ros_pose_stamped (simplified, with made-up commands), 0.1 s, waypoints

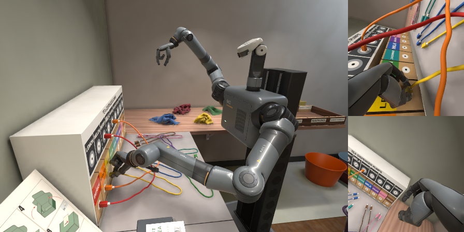R 405 -415 501, 15 5 -99, 98 -13 14, 12, tips 17 26 124, 25 66 125, 6 44 75, -13 40 67. L 723 56 73, 68 -6 -73, -12 97 -19, 2, tips 15 -33 123, 24 -58 124, 6 -45 64, -14 -43 56. Base. Camera 653 766 567, -25 -91 -33, -96 27 1
right_pose: {position: {x: 0.4052, y: -0.4146, z: 0.5012}, orientation: {x: 0.748, y: 0.658, z: 0.073, w: 0.033}}
right_gripper: {position: 0.0124}
right_thumb: {thumb_x: 0.0171, thumb_y: 0.0263, thumb_z: 0.1235}
right_index: {index_x: 0.0253, index_y: 0.0665, index_z: 0.1252}
right_middle: {middle_x: 0.0056, middle_y: 0.0439, middle_z: 0.0748}
right_ring: {ring_x: -0.0131, ring_y: 0.0402, ring_z: 0.0669}
left_pose: {position: {x: 0.7227, y: 0.0560, z: 0.0733}, orientation: {x: -0.092, y: 0.926, z: -0.067, w: 0.359}}
left_gripper: {position: 0.0015}
left_thumb: {thumb_x: 0.0149, thumb_y: -0.0332, thumb_z: 0.1230}
left_index: {index_x: 0.0245, index_y: -0.0576, index_z: 0.1241}
left_middle: {middle_x: 0.0056, middle_y: -0.0450, middle_z: 0.0637}
left_ring: {ring_x: -0.0136, ring_y: -0.0430, ring_z: 0.0565}
base: {forward: 0.0000, left: 0.0000, turn_left: 0.000}

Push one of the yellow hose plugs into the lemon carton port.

right_pose: {position: {x: 0.4048, y: -0.4148, z: 0.5011}, orientation: {x: 0.748, y: 0.659, z: 0.072, w: 0.031}}
right_thumb: {thumb_x: 0.0172, thumb_y: 0.0264, thumb_z: 0.1235}
right_index: {index_x: 0.0254, index_y: 0.0667, index_z: 0.1252}
right_middle: {middle_x: 0.0056, middle_y: 0.0439, middle_z: 0.0752}
right_ring: {ring_x: -0.0131, ring_y: 0.0402, ring_z: 0.0672}
left_pose: {position: {x: 0.7220, y: 0.0546, z: 0.0742}, orientation: {x: -0.096, y: 0.925, z: -0.067, w: 0.363}}
left_gripper: {position: 0.0000}
left_thumb: {thumb_x: 0.0194, thumb_y: -0.0566, thumb_z: 0.1144}
left_index: {index_x: 0.0225, index_y: -0.0359, index_z: 0.1137}
left_middle: {middle_x: 0.0056, middle_y: -0.0449, middle_z: 0.0638}
left_ring: {ring_x: -0.0134, ring_y: -0.0426, ring_z: 0.0564}
base: {forward: -0.0002, left: 0.0000, turn_left: 0.000}
